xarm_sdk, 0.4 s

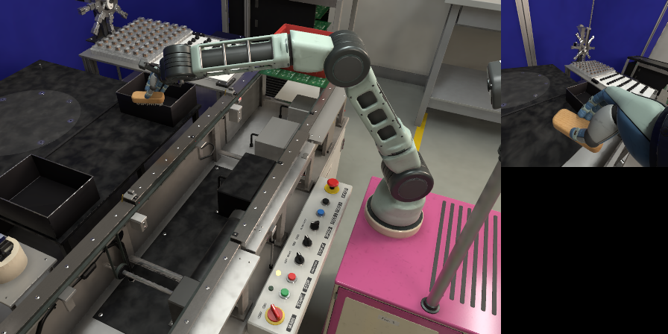R 1025 162 1049, 49 21 -85, 49 -87 7, 22, tips 15 21 104, 17 53 105, 3 57 105, -10 56 102, -24 53 92. Camera 308 1012 1687, 31 -69 -66, -91 -42 1
arm.set_servo_cartesian([1024.7, 161.8, 1048.9, 175.0, -31.8, 32.3])
arm.set_gripper_position(228)
arm.move_thumb(14.9, 20.5, 104.3)
arm.move_index(17.3, 52.9, 104.7)
arm.move_middle(3.0, 56.7, 105.2)
arm.move_ring(-10.2, 55.9, 101.9)
arm.move_little(-23.8, 52.9, 91.9)

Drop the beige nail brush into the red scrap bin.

arm.set_servo_cartesian([985.4, 71.4, 1081.8, 174.0, -31.6, 27.5])
arm.set_gripper_position(75)
arm.move_thumb(14.2, 39.1, 98.7)
arm.move_index(17.0, 44.3, 101.8)
arm.move_middle(3.5, 51.6, 103.4)
arm.move_ring(-9.9, 53.5, 101.3)
arm.move_little(-22.9, 52.2, 92.0)
